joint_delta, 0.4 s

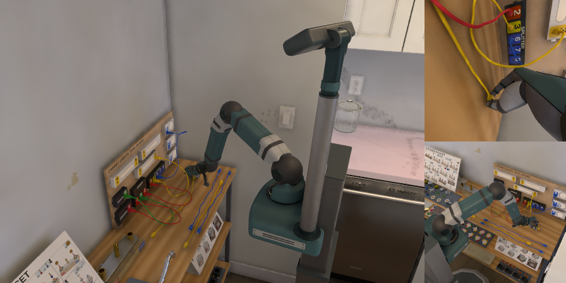R joints 29 63 98 -35 -51, 611 -319 865, 15 -61 -78, 98 17 5, 0, tips 14 36 124, 18 58 126, 6 44 71. Torso joints 752. Camera -151 1131 1940, 36 -81 -47, -91 -41 0

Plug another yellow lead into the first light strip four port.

R499441541530477500t503515495i501482493m500500495
